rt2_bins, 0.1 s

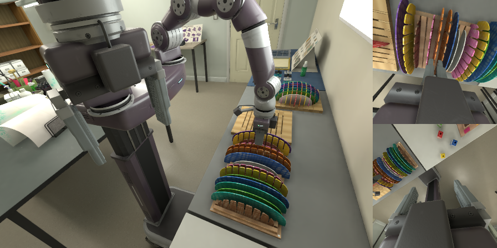R 290 -353 476, 0 0 -100, -43 -90 0, 94. L 459 66 138, 0 1 -100, -6 -100 -1, 10. Base. Camera 451 -490 613, -39 72 -58, 91 39 -13

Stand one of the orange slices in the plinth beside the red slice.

0 128 128 128 128 128 128 0 128 128 121 128 128 128 229 128 128 128
